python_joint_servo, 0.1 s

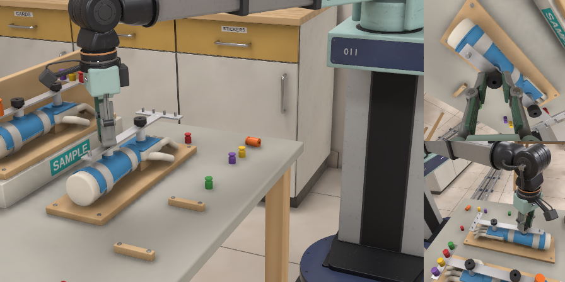R joints 26 91 179 179 0 -91 -163, 784 -359 102, 0 0 -100, -69 -73 0, 24. Torso joints 615. Camera 1678 291 516, -84 -41 -37, -43 90 -2
arm.servo_j([0.455, 1.594, 0.179, 0.179, 0.003, -1.597, -2.840])
arm.gripper.move(0.024)
torso.move(0.615)

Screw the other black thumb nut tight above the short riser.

arm.servo_j([0.455, 1.594, 0.179, 0.179, 0.004, -1.595, -2.439])
arm.gripper.move(0.000)
